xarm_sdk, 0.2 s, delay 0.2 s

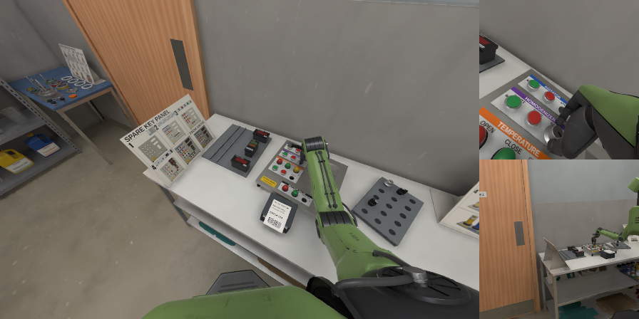R 614 -380 82, 0 0 -100, 79 -61 0, 15, tips 16 26 124, 15 66 126, 7 45 67, -10 41 60. Base. Camera 127 -8 702, 64 -7 -76, -10 -99 0
arm.set_servo_cartesian([614.2, -380.0, 81.7, 179.9, -0.3, 52.3])
arm.set_gripper_position(133)
arm.move_thumb(15.7, 25.6, 124.4)
arm.move_index(15.4, 66.5, 125.7)
arm.move_middle(6.6, 44.7, 66.7)
arm.move_ring(-9.9, 41.4, 59.7)
base.move(0.0, 0.0, 0.0)

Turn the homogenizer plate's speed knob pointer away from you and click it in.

arm.set_servo_cartesian([614.2, -380.1, 81.7, 179.9, -0.2, 52.2])
arm.set_gripper_position(0)
arm.move_thumb(17.2, 38.7, 122.3)
arm.move_index(16.9, 52.7, 123.6)
arm.move_middle(6.6, 44.8, 68.7)
arm.move_ring(-9.9, 41.3, 61.2)
